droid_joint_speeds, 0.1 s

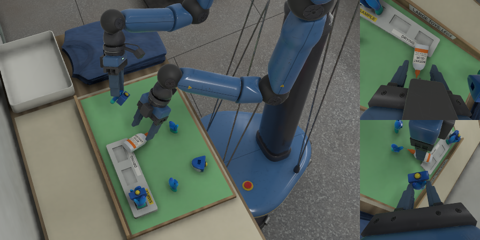R joints -10 14 101 26 -97 52, 544 -36 158, 20 48 -85, 51 69 51, 33. L joints -25 0 106 -16 -82 45, 506 88 80, 47 9 -88, 34 -93 9, 58. Torso joints 725. Base. Camera 731 958 1403, -22 -53 -82, -92 39 -1

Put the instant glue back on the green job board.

[0.00, 0.00, 0.00, 0.00, 0.00, 0.00, 1.00, 0.05, 0.07, -0.41, -0.01, 0.32, 0.08, 0.38, 0.000, 0.000, 0.000, 0.00]
